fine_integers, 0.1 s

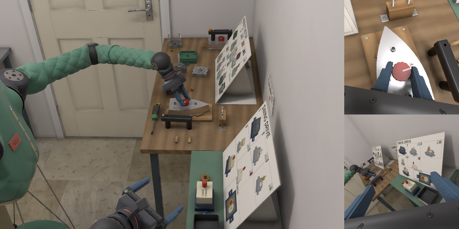R 709 -487 318, 61 76 -22, 71 -65 -27, 110. L 806 304 70, 46 -33 -82, -59 -80 -1, 34. Base. Camera 757 -1247 1151, -1 80 -60, 100 -3 -5
70923,-48682,31752,-19337,-6154,-13437,11000,80568,30370,6968,26929,-8889,8496,3441,0,0,0

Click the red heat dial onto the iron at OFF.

70897,-48699,31758,-19337,-6164,-13447,11000,80506,30341,6293,26941,-8892,8449,31,-1,4,-1
